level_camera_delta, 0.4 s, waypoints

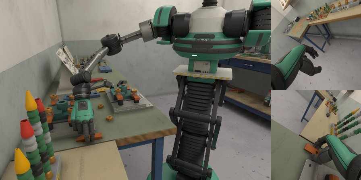R -175 366 528, 0 100 0, 26 0 -97, 21, tips 15 29 124, 23 66 125, 6 65 125, -10 40 59, -21 40 53. L 435 252 256, 0 100 -1, 30 1 95, 38, tips 15 -20 124, 24 -73 125, 6 -73 125, -10 -40 66, -22 -39 59. Base. Camera 381, 0 33 94, 100 1 0

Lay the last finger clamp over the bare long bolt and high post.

R500478500500500500485t501515496i499492498m500492497r500501499l500502498 L500500500500500500501t500500500i500500500m500500500r500500500l501500500 B500500500
